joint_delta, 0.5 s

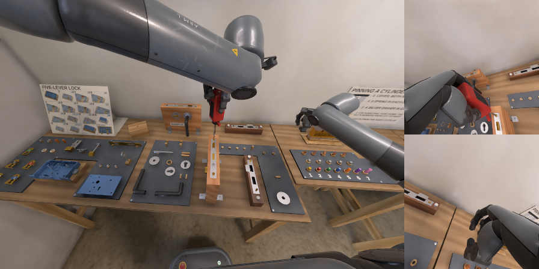R joints 12 78 -14 98 54 -61 44, 587 -525 164, 0 0 -100, 92 -39 0, 8, tips 18 29 108, 25 63 109, 6 44 75, -13 40 66. L joints 136 35 -103 106 98 -74 111, 522 -89 356, -1 -1 -100, -95 -31 1, 35, tips 17 -21 123, 26 -73 124, 6 -73 124, -14 -43 56. Torso joints 705. Base. Camera 130 -6 613, 70 -5 -71, -7 -100 0

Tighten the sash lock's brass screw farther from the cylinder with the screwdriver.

R504498497497500499498501t500500500i500500500m500500500r500500499 L494499497503497506496485t506454479i498526492m500525490r500500500 B500500500
